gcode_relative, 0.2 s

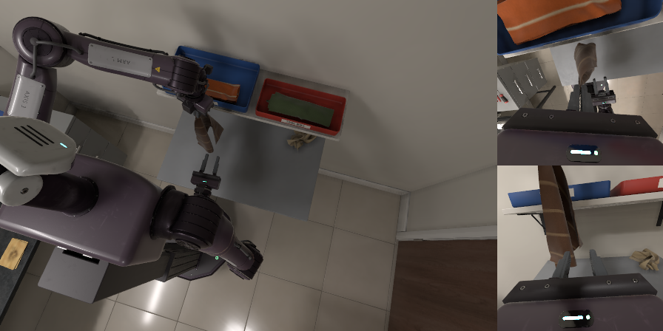R 345 -114 989, 100 6 0, 6 -100 0, 36. L 429 -61 1202, -3 10 -99, -28 -96 -9, 2. Base. Camera 62 -351 2041, 27 8 -96, 28 -96 0

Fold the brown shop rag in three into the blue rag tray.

T1 G91 G1 X1.3 Y8.3 Z0.6 A0.0 B0.0 C-4.7 S35.9
T2 G91 G1 X2.6 Y-2.5 Z0.2 A0.3 B-0.3 C4.4 S3.0
